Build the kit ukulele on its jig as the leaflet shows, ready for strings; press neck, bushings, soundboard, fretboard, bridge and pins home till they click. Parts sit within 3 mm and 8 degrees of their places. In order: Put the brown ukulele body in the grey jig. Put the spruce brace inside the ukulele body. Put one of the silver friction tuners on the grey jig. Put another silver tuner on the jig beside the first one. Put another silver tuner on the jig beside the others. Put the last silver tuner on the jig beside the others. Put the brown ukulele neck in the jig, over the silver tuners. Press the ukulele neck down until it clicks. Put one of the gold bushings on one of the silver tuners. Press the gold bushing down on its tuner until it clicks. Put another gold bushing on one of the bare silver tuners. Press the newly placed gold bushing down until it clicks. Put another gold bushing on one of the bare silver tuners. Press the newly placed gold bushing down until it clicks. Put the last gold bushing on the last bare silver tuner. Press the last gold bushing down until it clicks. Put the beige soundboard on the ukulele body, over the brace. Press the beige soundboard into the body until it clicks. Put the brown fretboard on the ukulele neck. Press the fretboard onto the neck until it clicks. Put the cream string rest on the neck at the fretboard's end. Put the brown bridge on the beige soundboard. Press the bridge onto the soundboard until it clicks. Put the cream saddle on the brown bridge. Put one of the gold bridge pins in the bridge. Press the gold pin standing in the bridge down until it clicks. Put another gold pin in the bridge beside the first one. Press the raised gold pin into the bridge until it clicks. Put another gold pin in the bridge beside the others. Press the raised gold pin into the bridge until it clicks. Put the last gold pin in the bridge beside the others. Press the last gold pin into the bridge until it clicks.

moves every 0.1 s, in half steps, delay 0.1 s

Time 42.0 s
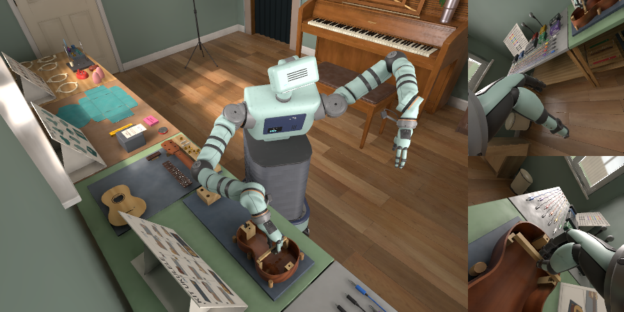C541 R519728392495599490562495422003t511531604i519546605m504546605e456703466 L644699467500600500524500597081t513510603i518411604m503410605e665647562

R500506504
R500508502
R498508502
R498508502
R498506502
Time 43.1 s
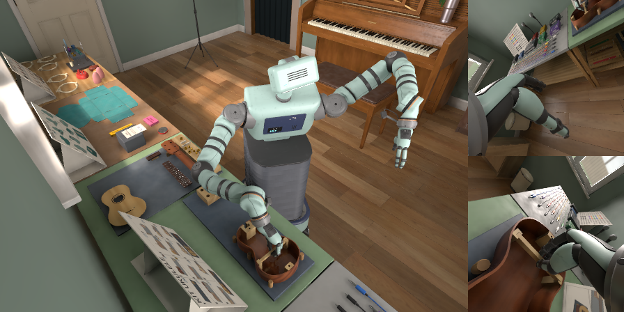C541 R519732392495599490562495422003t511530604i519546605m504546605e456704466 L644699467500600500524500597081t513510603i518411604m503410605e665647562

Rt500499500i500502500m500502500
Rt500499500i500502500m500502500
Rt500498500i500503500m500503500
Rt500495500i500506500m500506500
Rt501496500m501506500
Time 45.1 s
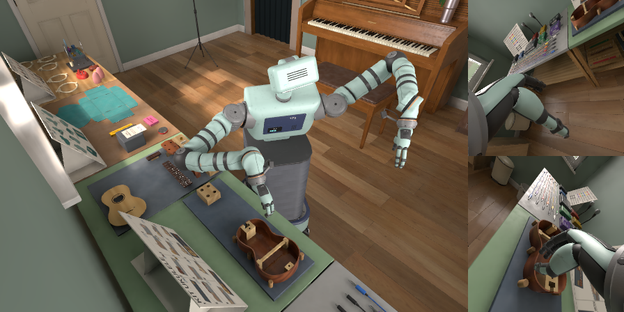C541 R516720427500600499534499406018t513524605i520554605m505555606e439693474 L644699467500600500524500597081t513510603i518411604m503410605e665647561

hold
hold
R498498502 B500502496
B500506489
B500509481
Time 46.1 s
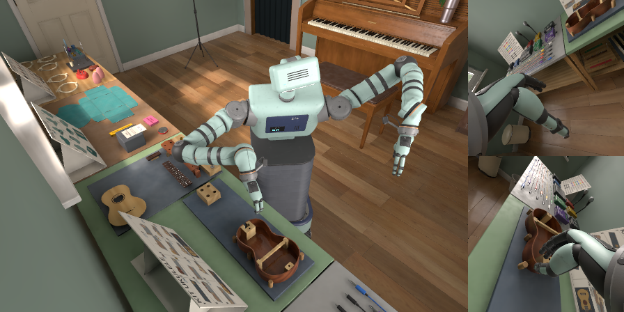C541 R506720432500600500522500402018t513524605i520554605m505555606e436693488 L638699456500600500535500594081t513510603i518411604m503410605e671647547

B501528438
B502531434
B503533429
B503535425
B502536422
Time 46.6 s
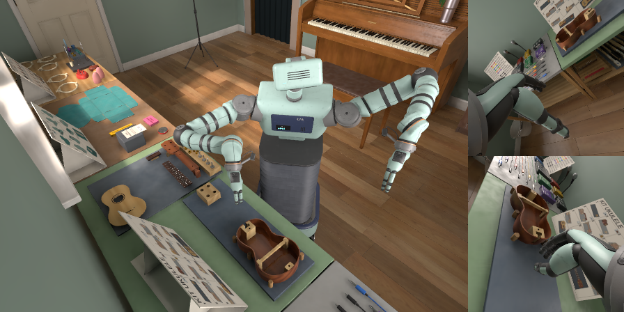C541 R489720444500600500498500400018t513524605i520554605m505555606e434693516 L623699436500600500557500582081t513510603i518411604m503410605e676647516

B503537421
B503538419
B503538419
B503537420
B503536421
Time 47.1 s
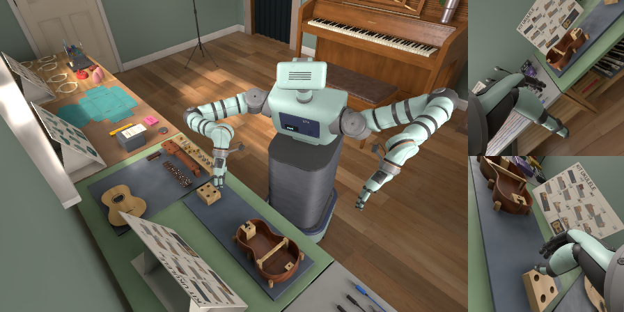C541 R473720465500600500467500405018t513524605i520554605m505555606e442693550 L598699416500600500579500561081t513510603i518411604m503410605e673647476

B503536423
B502535426
B502532430
R502496502 B502530434
B502528439
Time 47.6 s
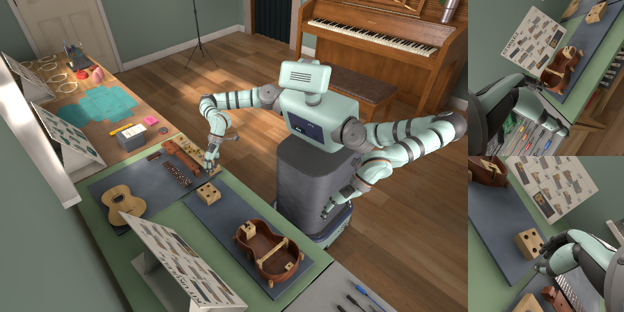C541 R464720489500600500442500419018t513524605i520554605m505555606e459693579 L569699406500600500593500536081t513510603i518411604m503410605e658647442

B502526446
B501523453
B501519459
B501515466
B500512474
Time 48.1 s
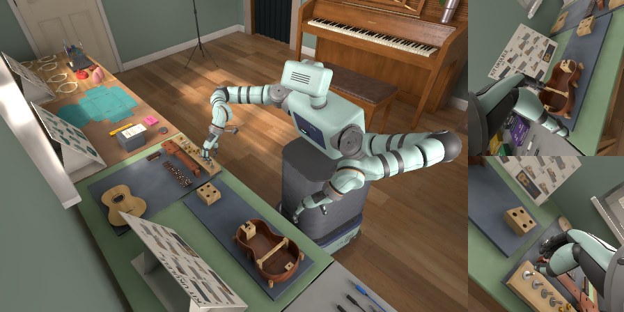C541 R462720506500600500426500432018t513524605i520554605m505555606e475693595 L548699404500600500599500516081t513510603i518411604m503410605e643647421

B500508482
B500504490
hold
hold
hold
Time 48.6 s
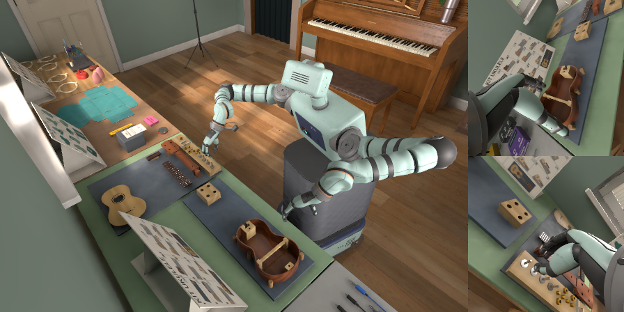C541 R462720511500600500422500437018t513524605i520554605m505555606e480693599 L542699404500600500599500510081t513510603i518411604m503410605e638647416

hold
R500510498
R498524496500498500500
R496528498
R498524500
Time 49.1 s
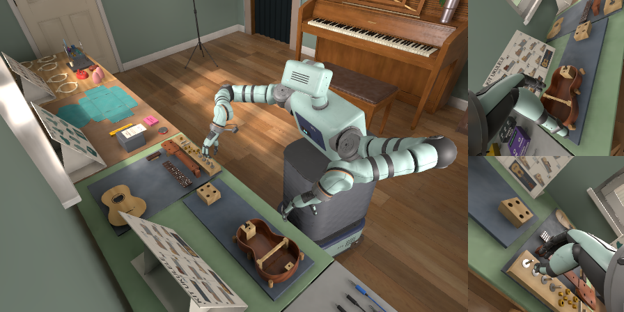C541 R461723511500600500423500436018t513524605i520554605m505555606e480694599 L542699404500600500599500510081t513510603i518411604m503410605e638647416

R502514502
hold
R502496500
hold
R500500500
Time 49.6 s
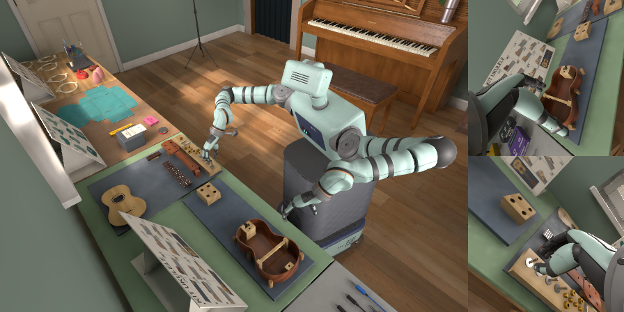C541 R461727510500600500423500436018t513524605i520554605m505555606e481697599 L542699404500600500599500510081t513510603i518411604m503410605e638647416

R498510500
R498522500
R498526500
R500526500
R502522500
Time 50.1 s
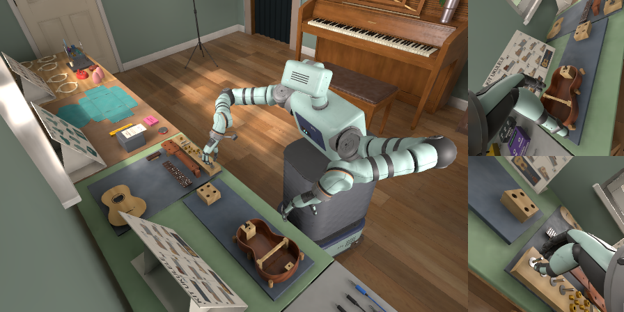C541 R460732510500600500423500436018t513524605i520554605m505555606e481700599 L542699404500600500599500510081t513510603i518411604m503410605e638647416

R502518502
R502510502
hold
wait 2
Rt500505500i500496500m500494499
hold
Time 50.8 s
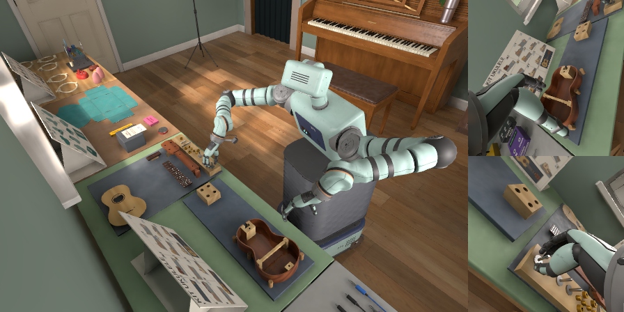C541 R460736510500600500423500436018t513524605i520554605m505555606e481702599 L542699404500600500599500510081t513510603i518411604m503410605e638647416

Rt500505500i500496500m500494500
Rt500505500i500496500m500495500
Rt500505500i500496500m500495500
Rt500505500i500496500m500495500
Rt500505500i500495500m500495500
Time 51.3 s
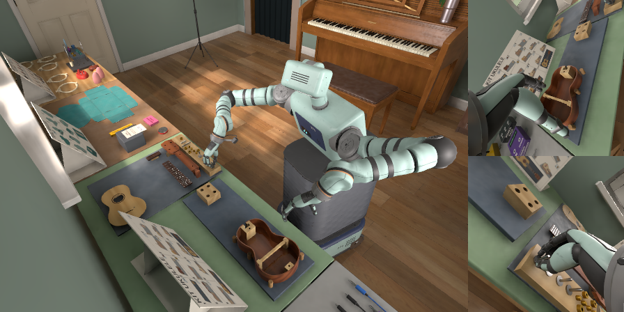C541 R460736510500600500423500436004t513531605i520549605m505546605e481702599 L542699404500600500599500510081t513510603i518411604m503410605e638647416

Rt500505500i500495500
Rt500501500i500497500m500499500
Rt500502499i500500499m500500499
hold
Rt500504498i500499499m500498499
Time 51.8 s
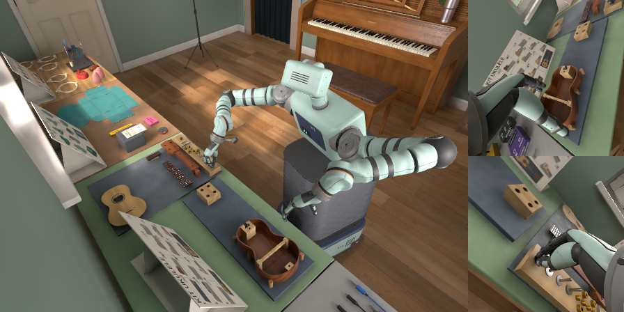C541 R460736510500600500423500436000t513534605i520545606m505543605e481702599 L542699404500600500599500510081t513510603i518411604m503410605e638647416

Rt500504499
hold
hold
R500482502
R500468502
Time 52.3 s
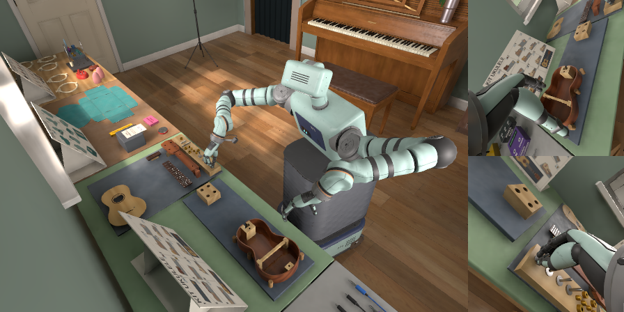C541 R460736510500600500423500436000t513535605i521545605m505542605e481702599 L542699404500600500599500510081t513510603i518411604m503410605e638647416

R502460498
R501454490
R500454466
R498458435
R496474413
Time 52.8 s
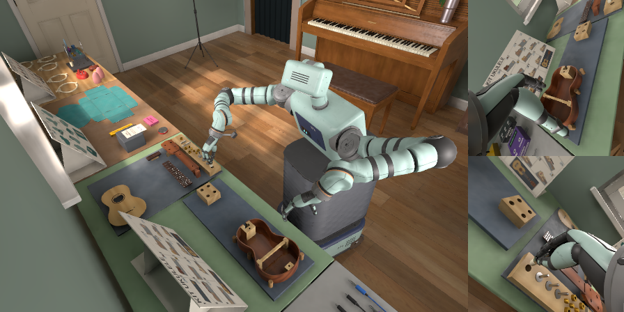C541 R460726506500600500423500436000t513536604i521545605m505542605e479697595 L542699404500600499599500510081t513510603i518411604m503410605e638647416

R498490399
R497494395
R497496395
R498498399
R499498405
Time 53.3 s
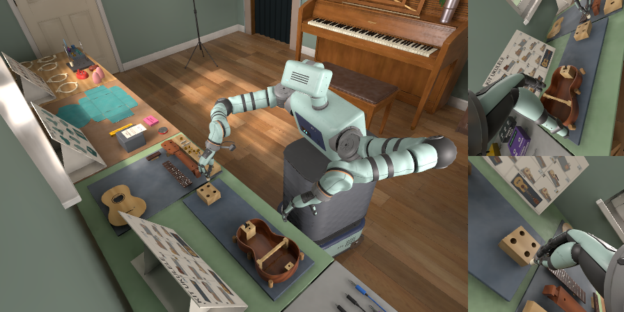C541 R459722479501600501423501436000t513536604i521545605m505542605e477696566 L542699404500600500599500510081t513510603i518411604m503410605e638647416

R499502427
R500504452
R501502476
hold
hold
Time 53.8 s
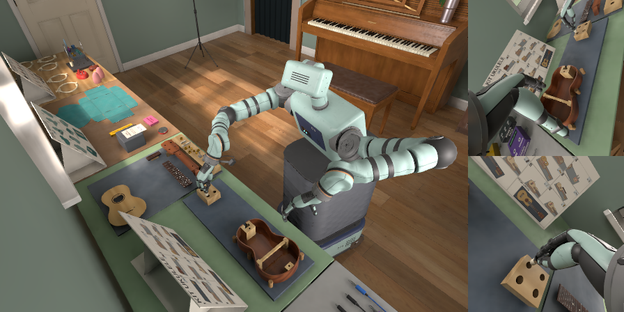C541 R458723461500600501423501436000t513536604i521545605m505542605e481695549 L542699404500600500599500510081t513510603i518411604m503410605e638647416

R500496504498500500500
hold
R502498502498500500500
R503500506494500499500
R505500513490500497500
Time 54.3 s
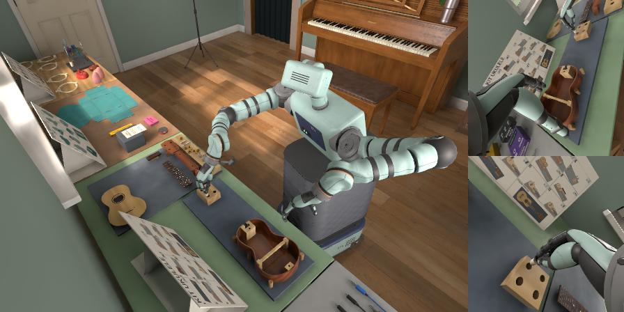C541 R458724461500600500423500436000t513536604i521545605m505542605e480696549 L542699404500600500599500510081t513510603i518411604m503410605e638647416

R505500513490500497500
R503502510494500499500
R501504506496500500500
R502506502
R502508502
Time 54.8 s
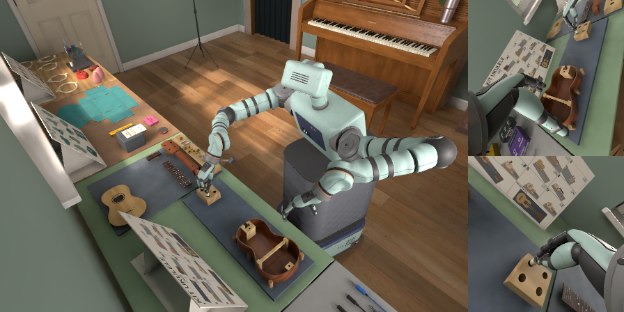C541 R459725462502600493423497436000t513536604i521545605m505542605e479699554 L542699404500600500599500510081t513510603i518411604m503410605e638647416

R502508504
R502508504
R502508502
R502506502
R502506502
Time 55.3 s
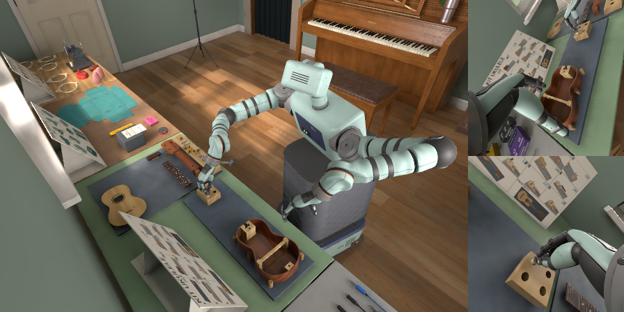C541 R459728463502600493423497436000t513536604i521545605m505542605e480700554 L542699404500600500599500510081t513510603i518411604m503410605e638647416

R502508502
R502508502
R502508502
R502506502
hold
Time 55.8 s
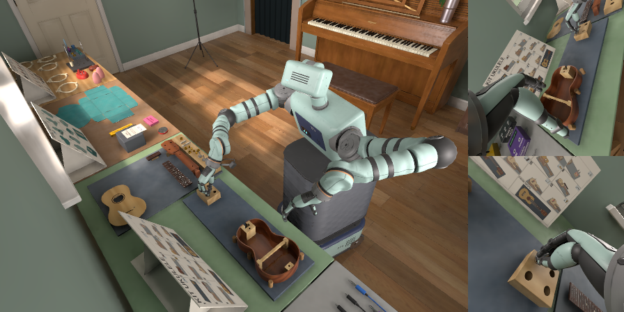C541 R459731462502600493423497436000t513536604i521545605m505542605e480702554 L542699404500600500599500510081t513510603i518411604m503410605e638647416

hold
hold
hold
R500496504
hold
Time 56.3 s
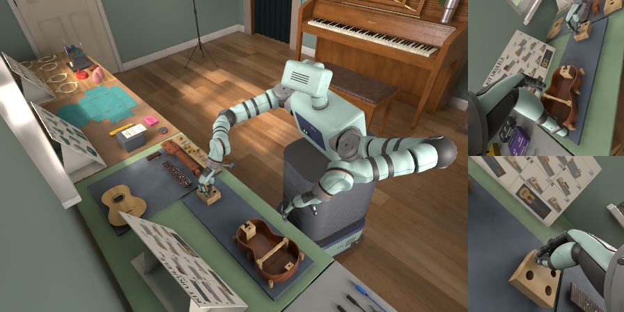C541 R459732462502600493423497436000t513536604i521545605m505542605e480702554 L542699404500600500599500510081t513510603i518411604m503410605e638647416

R502496504
hold
hold
hold
Rt500499500i499500500m500501500
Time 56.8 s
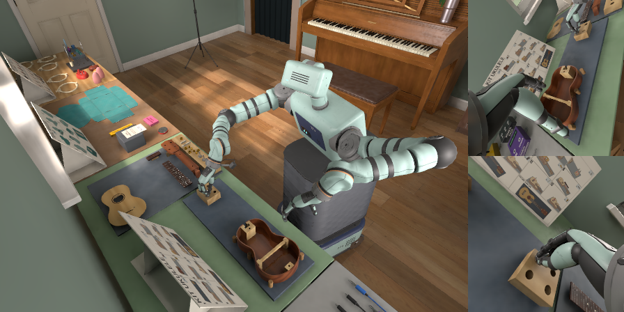C541 R459732463502600493423497436000t513536604i521545605m505542605e480702555 L542699404500600500599500510081t513510603i518411604m503410605e638647416

Rt500494500i500504500m501507500
Rt500489500i500508500m500512500
Rt500489500i501509500m500512500
Ri500508500m500510501
Ri499504500
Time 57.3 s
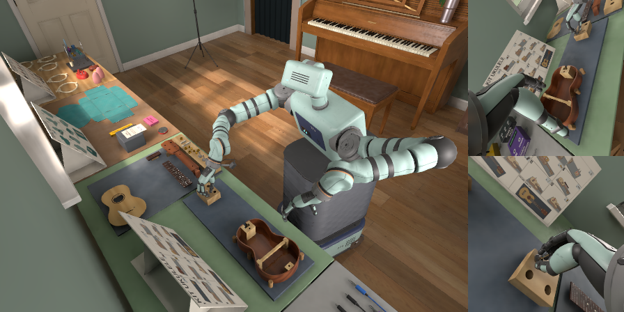C541 R459732463502600493423497436014t513526604i521553605m505553605e480702555 L542699404500600500599500510081t513510603i518411604m503410605e638647416

Ri499501500m500501500
Rm500499500
R502484502
R502466504
R500452514
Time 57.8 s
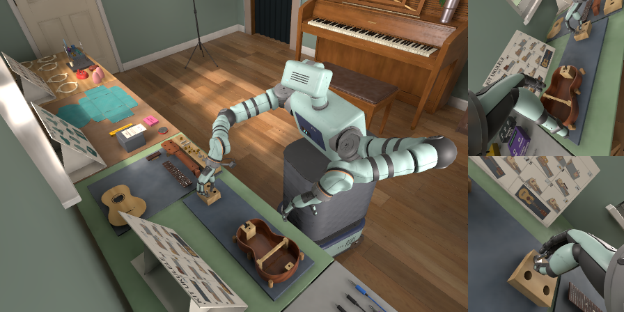C541 R459730463502600493423497436019t513524604i520555605m505555605e480702555 L542699404500600500599500510081t513510603i518411604m503410605e638647416

R499444526502500500500
R497454556
R495476590504500500500
R495492608
R494496612504500500500
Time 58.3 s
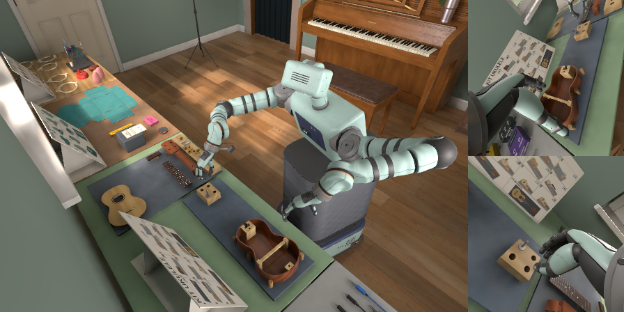C541 R458720478501600494423497436019t513524604i520555605m505555605e477697565 L542699404500600500599500510081t513510603i518411604m503410605e638647416

R494498612506500501500
R495498610506500499500
R495506606506500499500
R494518602
R496526582504500500500
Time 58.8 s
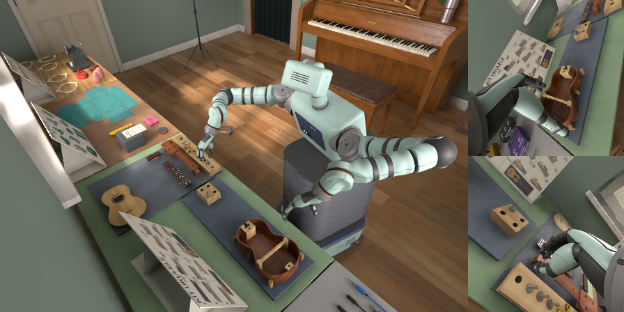C541 R456721507500600498423499436019t513524604i520555605m505555605e479695593 L542699404500600500599500510081t513510603i518411604m503410605e638647416

R497530554
R499522528
R501508510
hold
hold
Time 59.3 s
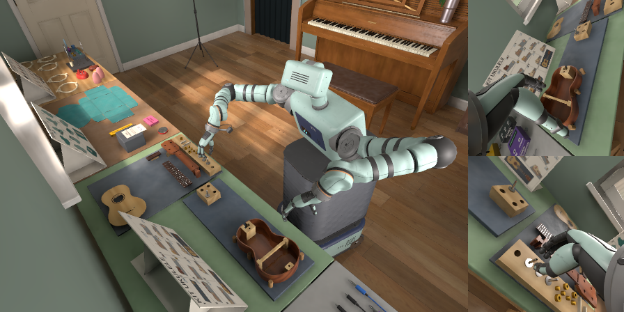C541 R455727517500600499423499436019t513524604i520555605m505555605e483696606 L542699404500600500599500510081t513510603i518411604m503410605e638647416

R500512500
R498526498502500500500
R500528500
R502524500
R502522500
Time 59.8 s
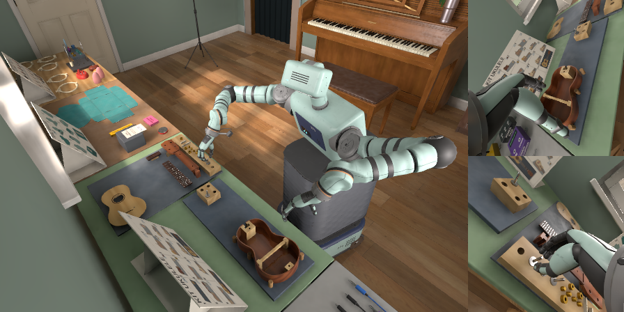C541 R455732517500600500423500436019t513524604i520555605m505555605e483699605 L542699404500600500599500510081t513510603i518411604m503410605e638647416

R502518502
R502508502
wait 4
R502498500
hold
hold
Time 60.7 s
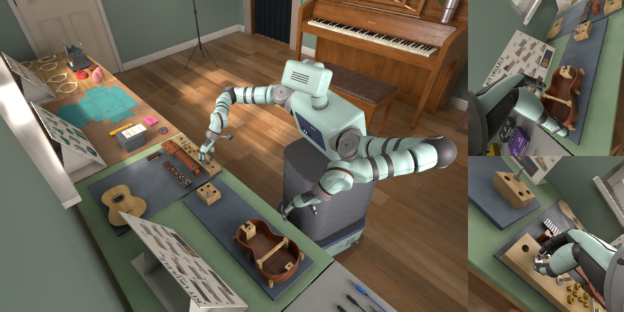C541 R455736517500600500423500436019t513524604i520555605m505555605e484701605 L542699404500600500599500510081t513510603i518411604m503410605e638647416

hold
Rt500505500i500496500m500495500
hold
Ri500496500m500495500
Rt500504500i500496500m500495500
Rt500504500i500496500m500495500
Rt500504500i500496500m500495500
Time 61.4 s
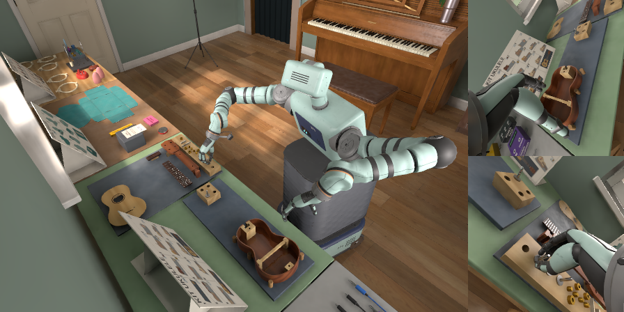C541 R455736517500600500423500436008t513529604i520550605m505549605e484701605 L542699404500600500599500510081t513510603i518411604m503410605e638647416

Rt500504500i500495500m500495500
Rt499504500i500495500m500496500
Rt499505500i500495500
Rt500502499i500499499m500499499
hold
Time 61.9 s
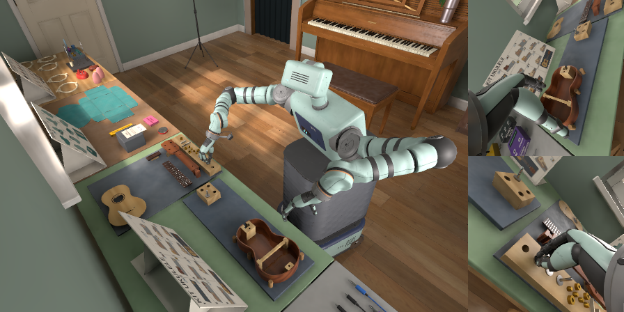C541 R455736517500600500423500436000t513533605i520545606m505543606e484701605 L542699404500600500599500510081t513510603i518411604m503410605e638647416

hold
hold
R502482500i499499500m500499500
R502466500
R502458498
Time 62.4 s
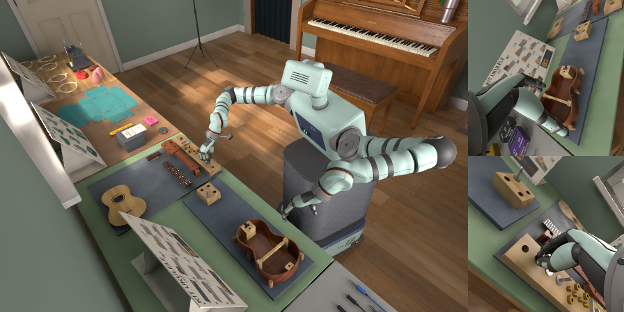C541 R455735517500600500423500436000t513534604i520545605m505543605e483700605 L542699404500600500599500510081t513510603i518411604m503410605e638647416

R503454490
R508454465t500502500
R514460435
R519474412
R522488398
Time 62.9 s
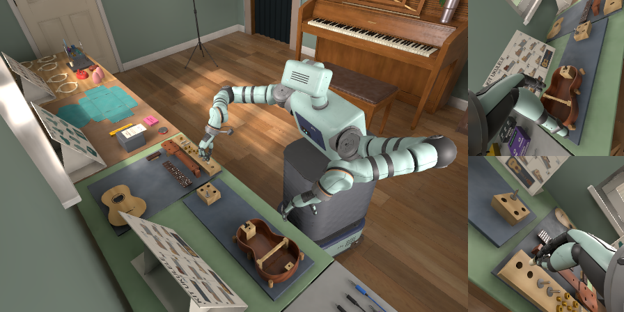C541 R457724508500600500423500436000t513534604i520545605m505542605e479696596 L542699404500600499599500510081t513510603i518411604m503410605e638647416

R523496396
R523496396
R522496398
R522498406
R517504428
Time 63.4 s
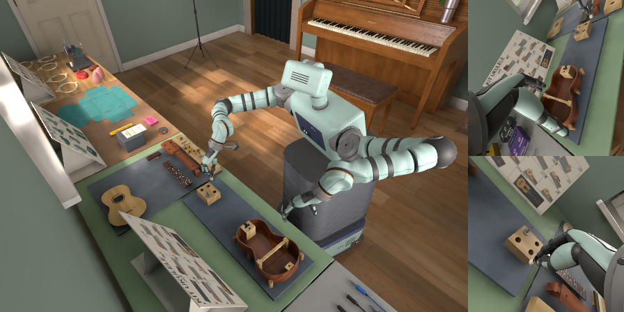C541 R462723480500600501423501436000t513534605i520545605m505542605e477695567 L542699404500600499599500510081t513510603i518411604m503410605e638647416

R512506451
R507504477
hold
R502496502498500500500
hold
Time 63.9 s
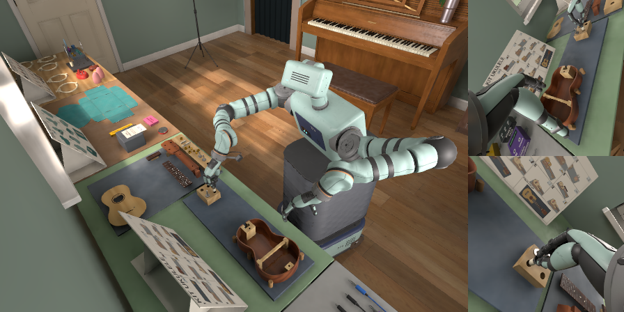C541 R465724467500600501423500436000t513534605i520545605m505542605e479696556 L542699404500600500599500510081t513510603i518411604m503410605e638647416

R502498502
R502502502
R502506504
R502508504
R500508502
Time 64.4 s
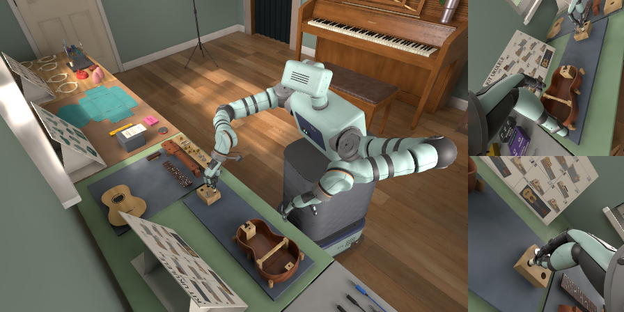C541 R465725467500600500423500436000t513534605i520545605m505542605e479697556 L542699404500600500599500510081t513510603i518411604m503410605e638647416

R502508502
R502508502
R502508502
R502508502
R502508502
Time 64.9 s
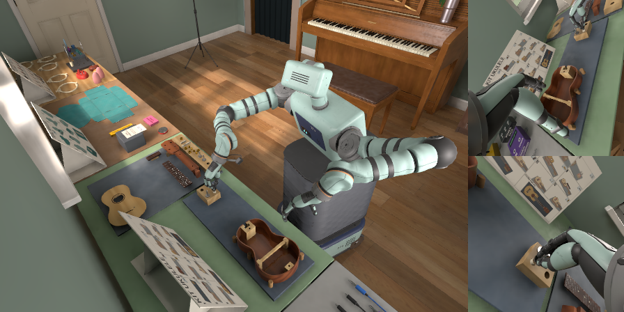C541 R465728467500600500423500436000t513534605i520545605m505542605e479698556 L542699404500600500599500510081t513510603i518411604m503410605e638647416

R502508502
R502508502
R502508504
R502504504
R500500502
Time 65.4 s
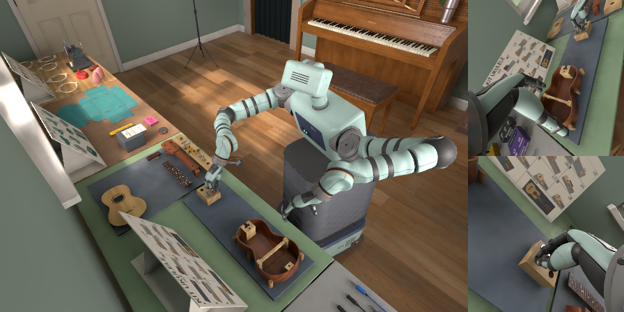C541 R465731467500600500423500436000t513534605i520545605m505542605e479700556 L542699404500600500599500510081t513510603i518411604m503410605e638647416

hold
hold
hold
Rt500499500i500501500m500502500
Rt500494500i500505500m500507500
Rt500491500i501508500m500511500
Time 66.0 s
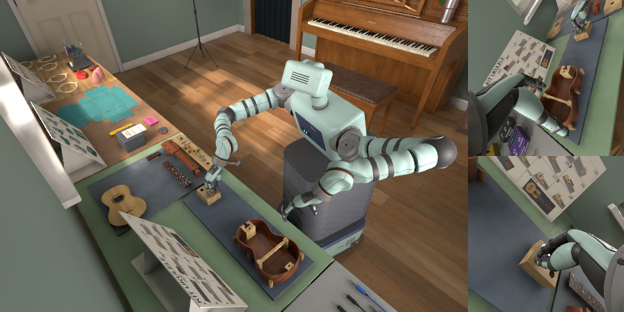C541 R465732467500600500423500436000t513533605i520546605m505543605e479701556 L542699404500600500599500510081t513510603i518411604m503410605e638647416

Rt500491500i500508500m500511500
hold
Rm500503500
Rt500499500
R502494502
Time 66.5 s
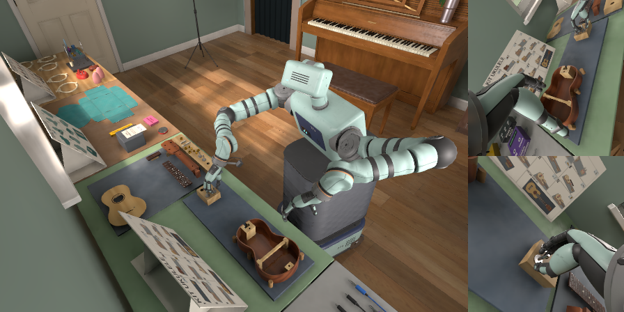C541 R465732467500600500423500436018t513524605i520555605m505555605e479701556 L542699404500600500599500510081t513510603i518411604m503410605e638647416

R502482502
R502466504
R499454510
R498448520
R488458549
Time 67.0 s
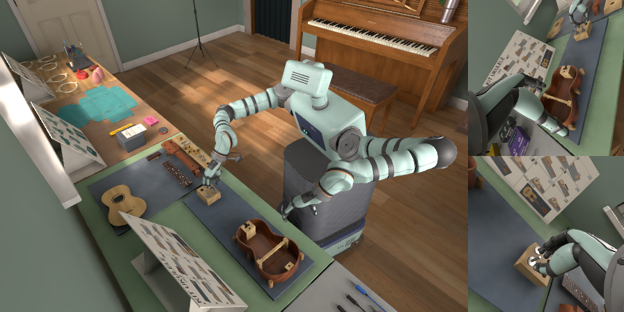C541 R465724468500600500423500436019t513524605i520555605m505555605e479697557 L542699404500600500599500510081t513510603i518411604m503410605e638647416

R480474578
R477488594e492508584
R474494598
R474498598
R476498598
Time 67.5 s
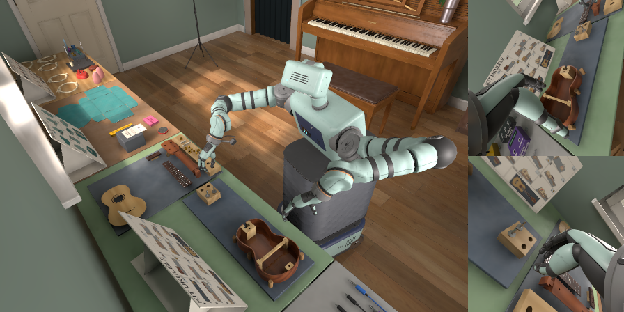C541 R459720490500600499423500436019t513524605i520555605m505555605e476695575 L542699404500600500599500510081t513510603i518411604m503410605e638647416

R476498600
R476500600
R477512592
R478522584
R484526563
